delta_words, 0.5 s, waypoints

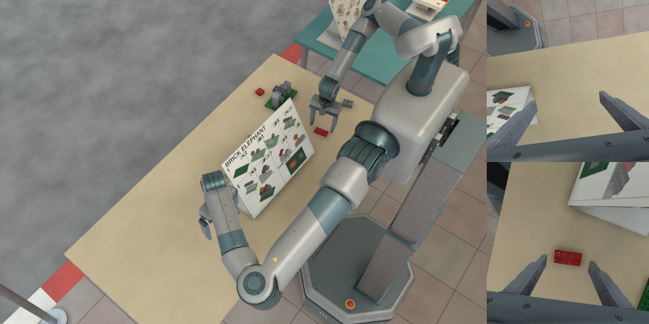R 285 1611 1224, 0 100 0, -88 0 47, 86. L -135 1398 661, 0 100 0, -63 0 -77, 128. Base. Camera 1658, -4 84 54, 100 4 0

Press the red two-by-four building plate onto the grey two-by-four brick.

R down 26 tipright 1 L right 0 B500500500
